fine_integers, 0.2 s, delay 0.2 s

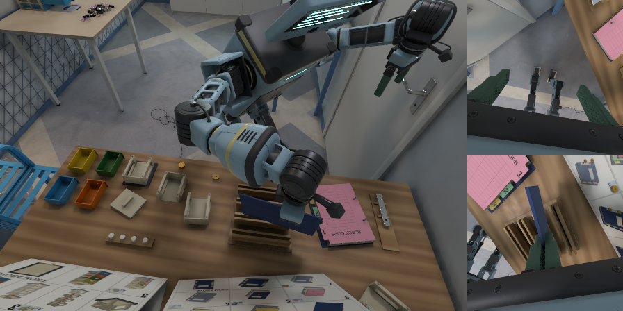R 568 -420 997, -2 14 -99, 52 -84 -13, 3. L 476 99 1115, 0 0 -100, 0 -100 0, 110. Base. Camera 696 -721 1583, -49 40 -78, 62 79 2
56794,-41958,99723,-28855,-8162,-354,347,47567,9859,111480,-31412,-2,-1,11000,0,0,0

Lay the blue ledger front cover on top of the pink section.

58727,-37418,100268,-28043,-4383,-819,0,47543,9886,111491,-31417,-2,-2,11000,-1,0,1
